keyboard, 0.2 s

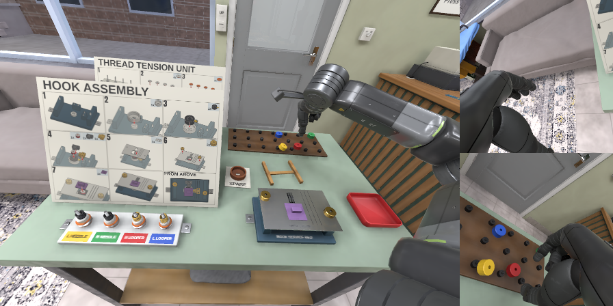R 268 296 504, 20 98 8, 22 -12 97, 22, tips 15 21 124, 15 73 125, 6 43 74, -10 40 66, -21 39 60. L -490 103 36, 0 100 0, 48 0 -88, 96, tips 15 12 123, 21 -106 124, 4 -106 125, -13 -107 122, -28 -104 102. Base. Head -29 32. Camera 415, 5 64 76, 100 -8 0

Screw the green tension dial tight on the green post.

R> d37 f17 w38 k1 e3 j3
